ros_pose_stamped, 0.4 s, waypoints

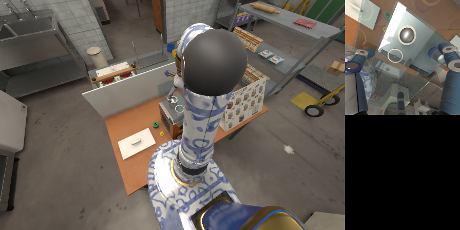R 377 -155 367, 0 0 -100, 0 -100 0, 142, tips 0 -72 145, 79 40 142, -81 41 141. Base. Camera 1 116 878, 47 -27 -84, -49 -87 0
pose: {position: {x: 0.3770, y: -0.1547, z: 0.3668}, orientation: {x: 1.000, y: 0.001, z: 0.001, w: 0.002}}
gripper: {position: 0.1421}
thumb: {thumb_x: 0.0000, thumb_y: -0.0721, thumb_z: 0.1453}
index: {index_x: 0.0786, index_y: 0.0401, index_z: 0.1416}
middle: {middle_x: -0.0812, middle_y: 0.0406, middle_z: 0.1412}
base: {forward: 0.0000, left: 0.0000, turn_left: 0.000}

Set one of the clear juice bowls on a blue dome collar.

pose: {position: {x: 0.3770, y: -0.1547, z: 0.3434}, orientation: {x: 1.000, y: 0.000, z: 0.002, w: 0.001}}
thumb: {thumb_x: 0.0000, thumb_y: -0.0991, thumb_z: 0.1333}
index: {index_x: 0.0857, index_y: 0.0589, index_z: 0.1323}
middle: {middle_x: -0.0879, middle_y: 0.0594, middle_z: 0.1316}
base: {forward: -0.0001, left: 0.0001, turn_left: -0.001}
